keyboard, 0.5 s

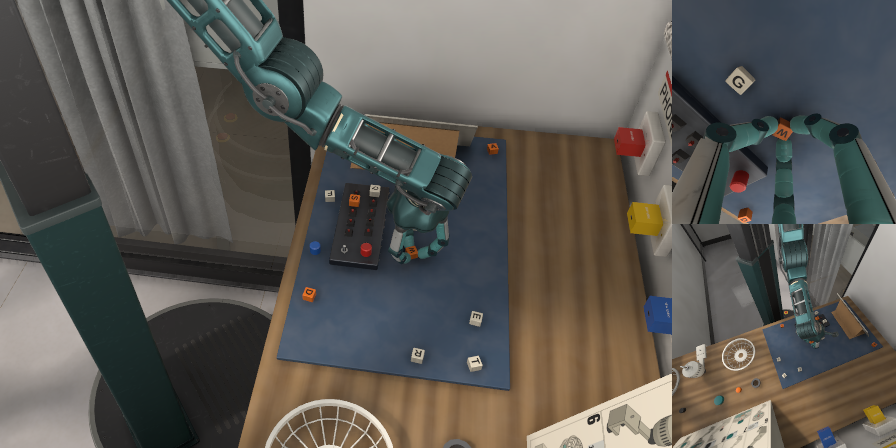R 126 905 740, 0 100 0, 29 0 -96, 17, tips 0 -16 152, 15 8 152, -15 9 152. Base. Camera 932, -1 75 66, 100 1 0

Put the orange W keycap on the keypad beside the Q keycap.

> a1 r21 w2 k2 q3 l6 x15
